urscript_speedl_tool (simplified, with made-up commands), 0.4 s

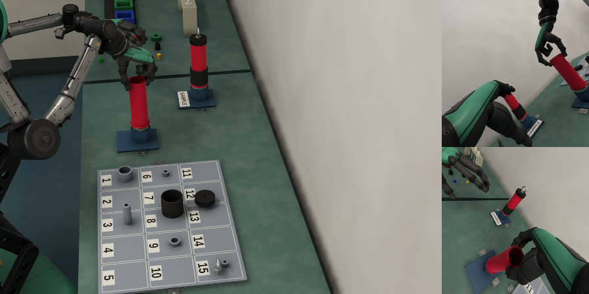R -230 1000 1728, -1 100 0, 78 1 62, 40, tips 14 18 124, 24 73 125, 6 73 125, -9 40 58, -21 40 53. L -278 1028 1958, 64 70 -32, -63 71 31, 96, tips 15 12 123, 21 -106 124, 4 -106 125, -12 -107 122, -28 -104 102. Base. Camera 1184, 0 58 82, 100 0 0

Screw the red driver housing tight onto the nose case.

right: speedl(in_tool([-0.002, 0.001, 0.000, -0.01, 0.00, 1.86]), a=5)
right: rq_move(186)
right: set_thumb([0.002, -0.003, 0.001])
right: set_index([0.000, 0.003, 0.001])
right: set_middle([0.000, 0.003, 0.001])
right: set_ring([-0.002, 0.005, -0.004])
right: set_little([-0.001, 0.002, -0.002])
left: speedl(in_tool([0.000, 0.000, 0.000, 0.00, 0.00, 0.00]), a=5)
left: rq_move(0)
left: set_thumb([0.000, 0.000, 0.000])
left: set_index([0.000, 0.000, 0.000])
left: set_middle([0.000, 0.000, 0.000])
left: set_ring([0.000, 0.000, 0.000])
left: set_little([0.000, 0.000, 0.000])
set_base([0.000, 0.000, 0.000])
